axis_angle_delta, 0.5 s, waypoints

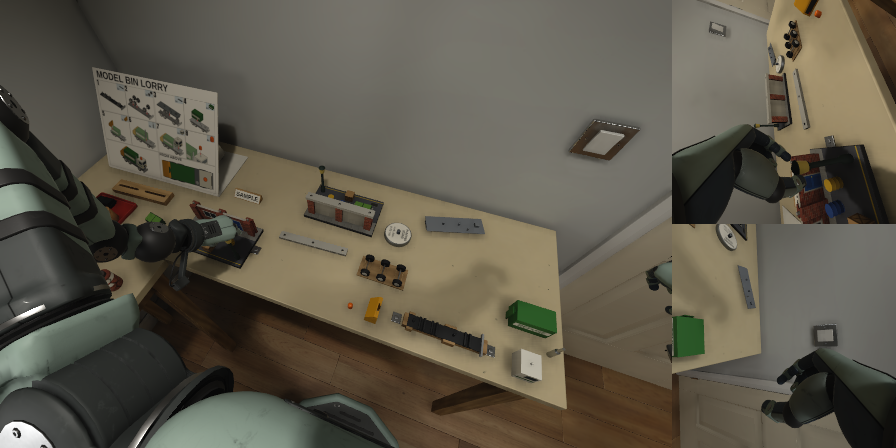R 475 -396 1111, 21 -42 -88, 90 43 1, 15, tips 13 20 105, 13 59 105, 5 36 63, -9 34 55. L 394 407 968, 36 34 -87, -72 70 -2, 13, tips 13 -21 105, 13 -57 105, 5 -37 61, -8 -34 55. Base. Head 21 55. Camera 122 27 1568, 54 20 -82, 35 -94 0

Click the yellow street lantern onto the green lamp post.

right position: 0.0 0.0 0.0; gripper: 1.4; thumb: 0.0 0.0 0.0; index: 0.0 -0.1 0.0; middle: 0.0 0.0 0.0; ring: 0.0 0.0 0.0
left position: 0.0 -0.1 0.3; gripper: 1.3; thumb: 0.0 0.0 0.0; index: -0.1 0.0 0.0; middle: 0.0 0.0 0.2; ring: 0.0 0.0 -0.1
base: 0.0 0.0 0.0
